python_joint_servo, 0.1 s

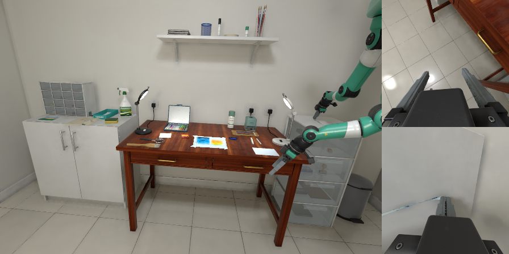R joints 73 25 58 3 -49 -95, 163 -696 153, 20 -53 -83, 29 -77 56, 1. L joints 0 -6 75 0 -41 0, 330 200 47, 48 0 -88, 0 -100 0, 80. Torso joints 432. Base. Camera 266 1114 517, 49 -81 -31, -85 -53 4
right.servo_j([1.270, 0.432, 1.013, 0.049, -0.847, -1.655])
right.gripper.move(0.001)
left.servo_j([0.001, -0.096, 1.312, 0.001, -0.716, -0.002])
left.gripper.move(0.080)
torso.move(0.432)
base.move(0.000, 0.000, 0.000)

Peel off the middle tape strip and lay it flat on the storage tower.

right.servo_j([1.267, 0.488, 0.912, 0.039, -0.843, -1.651])
right.gripper.move(0.000)
left.servo_j([-0.002, -0.095, 1.312, -0.001, -0.715, 0.003])
